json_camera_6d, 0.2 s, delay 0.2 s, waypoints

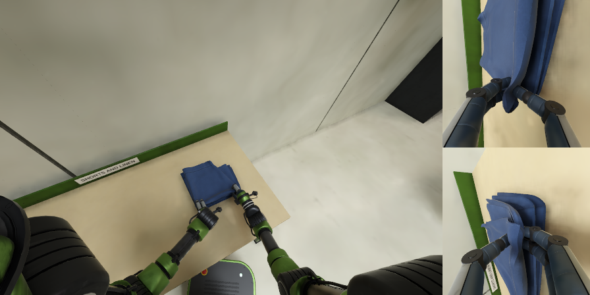R 72 242 1010, -36 -17 92, 29 91 29, 4, tips 0 -11 144, 12 10 144, -12 9 146. L -110 314 956, -32 -21 92, 29 91 31, 3, tips 0 3 142, 12 -14 149, -12 -20 145. Base. Head 4 53. Camera 1837, 0 -60 -80
{"right": {"position": [0.072, 0.242, 1.010], "rotation": [0.888, -0.367, 0.276, 0.289, 0.914, 0.286], "gripper": 0.004, "thumb": [0.000, -0.011, 0.144], "index": [0.012, 0.010, 0.144], "middle": [-0.012, 0.009, 0.146]}, "left": {"position": [-0.110, 0.314, 0.956], "rotation": [0.904, -0.361, 0.229, 0.285, 0.908, 0.307], "gripper": 0.003, "thumb": [0.000, 0.003, 0.142], "index": [0.012, -0.014, 0.149], "middle": [-0.012, -0.020, 0.145]}, "base": [0.000, 0.000, 0.000], "head": [0.077, 0.921]}

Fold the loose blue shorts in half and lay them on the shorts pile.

{"right": {"position": [0.072, 0.242, 1.009], "rotation": [0.889, -0.366, 0.276, 0.292, 0.916, 0.274], "gripper": 0.024, "thumb": [0.000, -0.028, 0.145], "index": [0.012, 0.029, 0.147], "middle": [-0.012, 0.028, 0.147]}, "left": {"position": [-0.110, 0.314, 0.956], "rotation": [0.903, -0.362, 0.231, 0.287, 0.909, 0.301], "gripper": 0.024, "thumb": [0.000, 0.028, 0.146], "index": [0.012, -0.027, 0.147], "middle": [-0.012, -0.031, 0.147]}, "base": [0.000, 0.001, 0.000], "head": [0.077, 0.921]}
